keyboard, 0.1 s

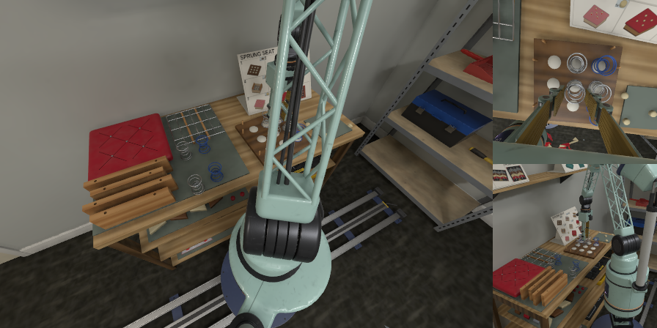R 144 562 673, 0 100 0, 90 0 44, 54. Base. Head -58 54. Camera 687, 0 81 59, 100 0 0

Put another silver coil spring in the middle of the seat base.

> f2 x12
